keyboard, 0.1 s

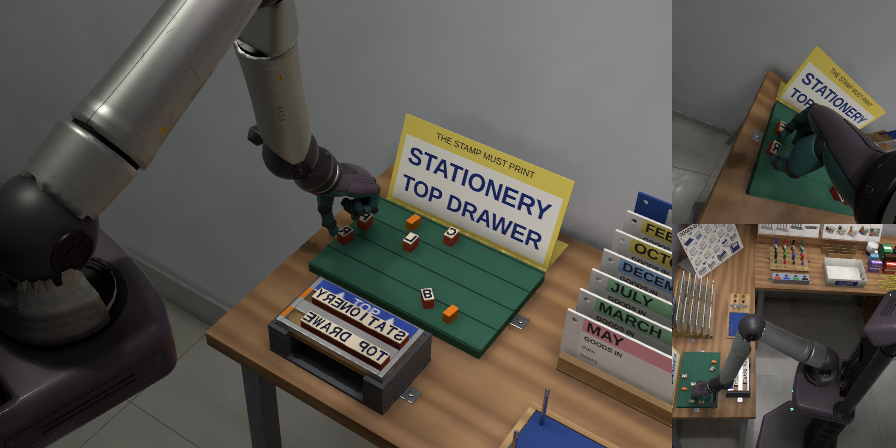R -14 1046 1167, 0 100 0, 71 0 70, 18, tips 15 23 124, 15 71 126, 7 43 74, -10 40 66, -21 39 59. Base. Camera 1087, -2 67 74, 100 3 0

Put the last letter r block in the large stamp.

> f4
